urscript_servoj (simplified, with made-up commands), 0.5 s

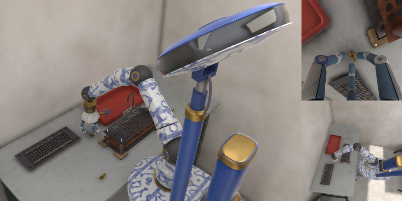R joints 20 52 32 87 -33 50 -97, 588 10 33, 0 0 -100, -50 87 0, 30, tips 0 -24 146, 20 12 145, -19 11 145. Torso joints 526. Base. Camera -325 688 1130, 49 -62 -61, -75 -66 7
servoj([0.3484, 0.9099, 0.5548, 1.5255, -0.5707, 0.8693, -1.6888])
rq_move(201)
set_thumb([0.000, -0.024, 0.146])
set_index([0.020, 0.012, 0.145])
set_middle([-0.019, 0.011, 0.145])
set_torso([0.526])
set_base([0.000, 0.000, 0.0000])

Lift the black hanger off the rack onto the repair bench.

servoj([0.4461, 0.6863, 0.5839, 1.5228, -0.4094, 1.0609, -1.5951])
rq_move(208)
set_thumb([0.000, -0.023, 0.147])
set_index([0.020, 0.011, 0.146])
set_middle([-0.020, 0.011, 0.147])
